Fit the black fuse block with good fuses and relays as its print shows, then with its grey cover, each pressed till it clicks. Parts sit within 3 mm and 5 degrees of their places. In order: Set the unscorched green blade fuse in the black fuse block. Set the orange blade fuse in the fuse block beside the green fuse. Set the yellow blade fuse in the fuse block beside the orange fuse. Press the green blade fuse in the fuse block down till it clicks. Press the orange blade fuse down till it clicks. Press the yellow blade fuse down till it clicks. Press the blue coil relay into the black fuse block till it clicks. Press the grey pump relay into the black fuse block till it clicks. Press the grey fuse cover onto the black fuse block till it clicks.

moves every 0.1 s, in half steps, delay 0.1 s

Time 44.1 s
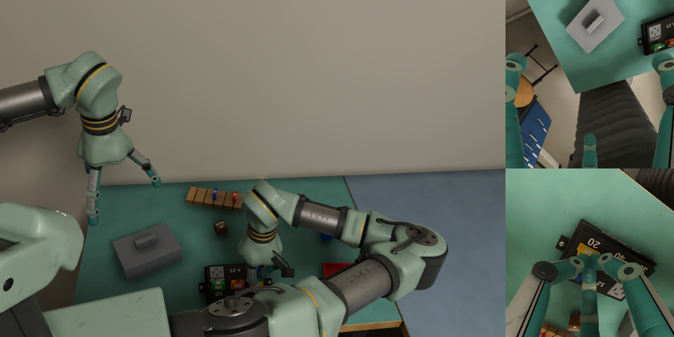C541 R515708398499600501401500488000t500493647i505503647m494502647e579648368 L442651406500600500596500529142t500582647i571459647m429459647e382603372

R534468527t500489500i509505499m492505499
R561464554t500479500i519512500m481512500
R583474570t500480501i519512501m481512501
R592484578
R595494583
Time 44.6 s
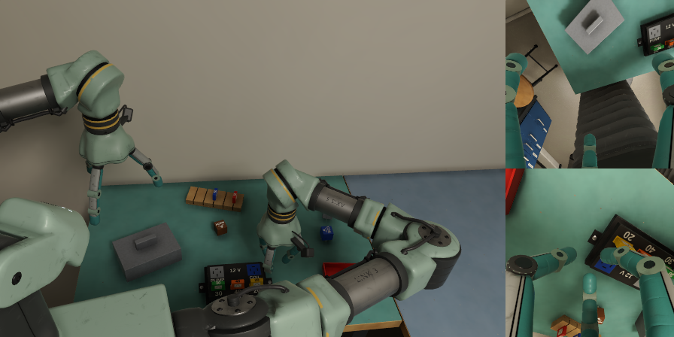C541 R527703409500600500401500488037t500472647i522513647m478513647e581643365 L442651406500600500596500529142t500582647i571459647m429459647e381603372

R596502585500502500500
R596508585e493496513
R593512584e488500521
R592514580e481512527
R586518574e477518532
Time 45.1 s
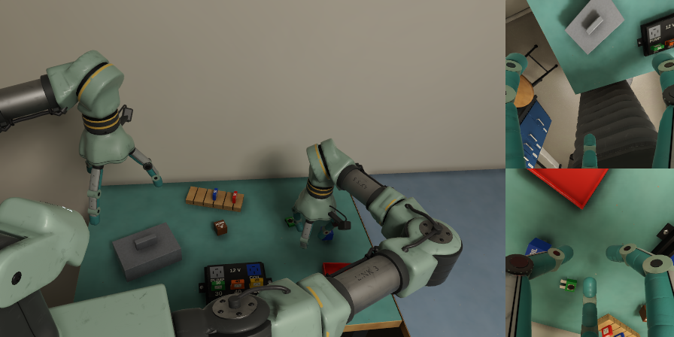C541 R549705429499600499401499489044t500470647i526515647m474515647e581641365 L442651406500600500596500529142t500582647i571459647m429459647e381603372

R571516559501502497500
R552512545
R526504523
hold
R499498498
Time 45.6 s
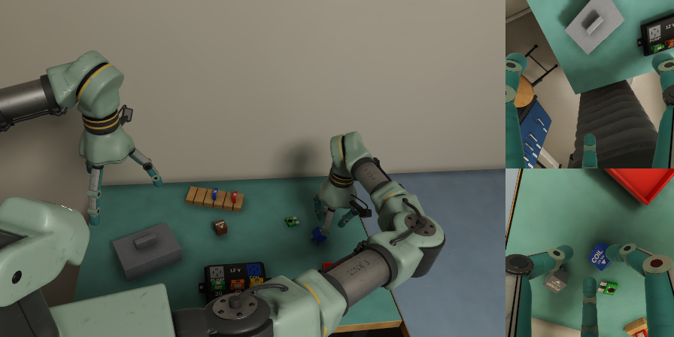C541 R563708441500600499401500490044t500470647i526515647m474515647e577644371 L442651406500600500596500529142t500582647i571459647m429459647e381603372

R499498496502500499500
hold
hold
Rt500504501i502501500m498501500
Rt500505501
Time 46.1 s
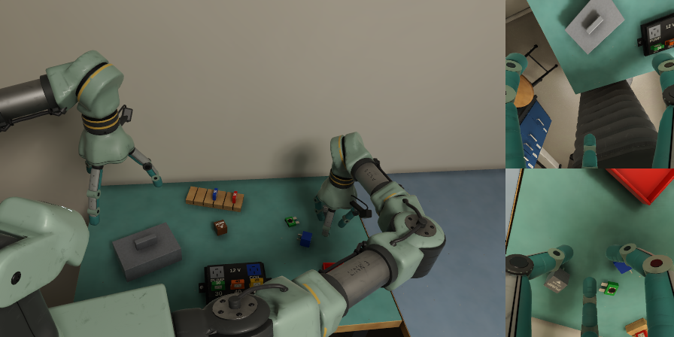C541 R563708440500600500401500490044t500470647i526515647m474515647e577644371 L442651406500600500596500529142t500582647i571459647m429459647e381603372

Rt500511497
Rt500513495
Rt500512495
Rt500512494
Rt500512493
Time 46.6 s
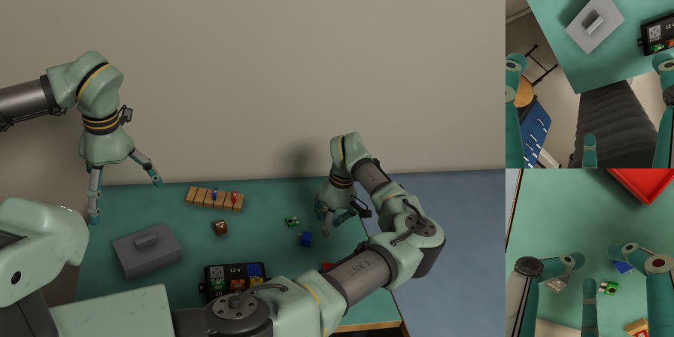C541 R563708440500600500401500490034t500488641i527516647m472516647e577644371 L442651406500600500596500529142t500582647i571459647m429459647e381603372

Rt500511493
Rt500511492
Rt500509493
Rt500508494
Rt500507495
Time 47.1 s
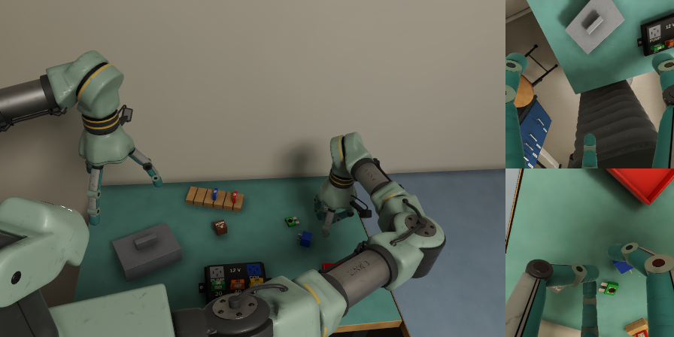C541 R563708440500600500401500490029t500504631i527516647m472516647e577644371 L442651406500600500596500529142t500582647i571459647m429459647e381603372

Rt500508491
R497492497500498500500t500508493
R497474497501492502500t500507494
R495454497501482504500t500507493
R492444496504458507500t500507493
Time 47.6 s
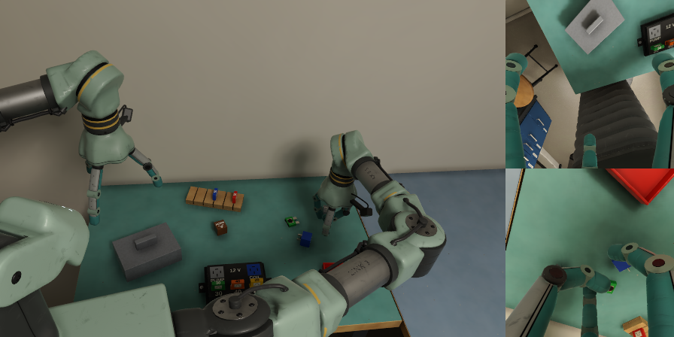C541 R562705440499600500401499485038t500517619i527516647m472516647e578643371 L442651406500600500596500529142t500582647i571459647m429459647e381603372

R487448493507434508500t500507493
R485460492510418512500t500506493
R483470493511412513500
R483478493512410513500t500502496
R483482493517410514500t500501497
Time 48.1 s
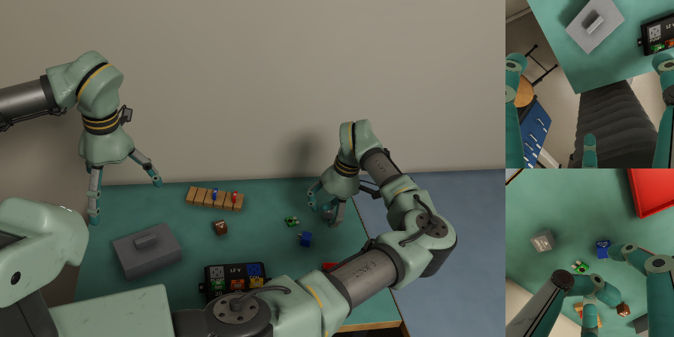C541 R559697440490599503424494436044t500525610i527516647m472516647e579640368 L442651406500600500596500529142t500582647i571459647m429459647e381603372

R485486492519412515500t500501497
R485490492524412518500t500501497
R485494492529412518500t500501497
R485496492533414519500t500501497
R485498492536420520500
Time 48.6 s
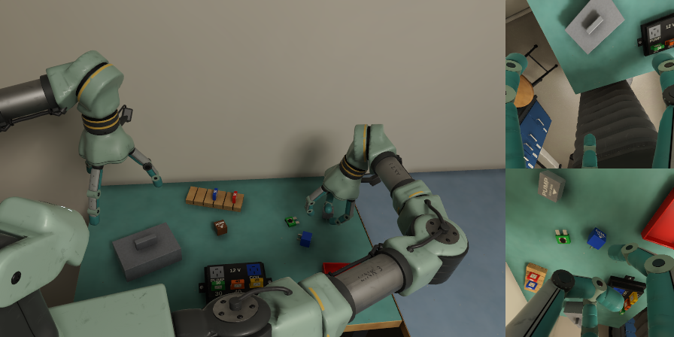C541 R556695439473596508484504401045t500527605i527516647m472516647e582639364 L442651406500600500596500529142t500582647i571459647m429459647e381603372

R487500493538426522500t500501498
R487502493538432522500t500501498
R489504493540438521500t500500498
R489506493542444520500t500500498
R490508495542448520500t500501500
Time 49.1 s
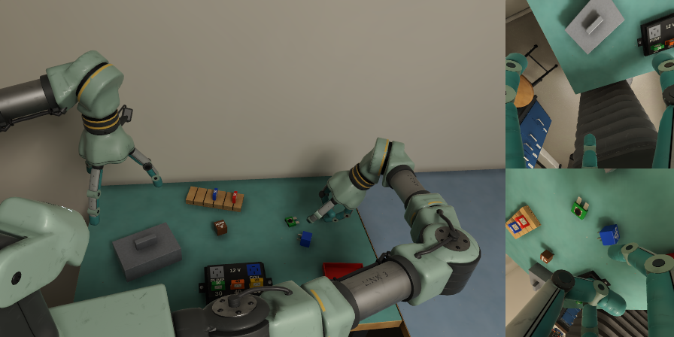C541 R552696438449585516538539416045t500528601i527516647m472516647e585638358 L442651406500600500596500529142t500582647i571459647m429459647e381603372

R490508495541454518500t500501501
R490508495541458517500
R492510494540462515500
R492514494540464515500
R492516494540468513500
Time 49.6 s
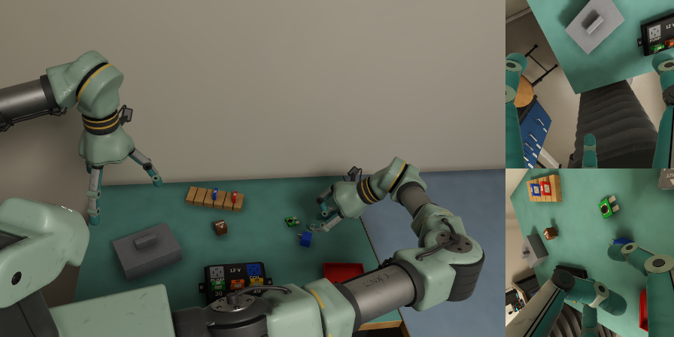C541 R550698438434572521554565446046t500529602i527516647m472516647e586639356 L442651406500600500596500529142t500582647i571459647m429459647e381603372

R490518495538470513500
R492522494535474510500
R492528494532478509500
R494534495525484505500
R496534495514490504500
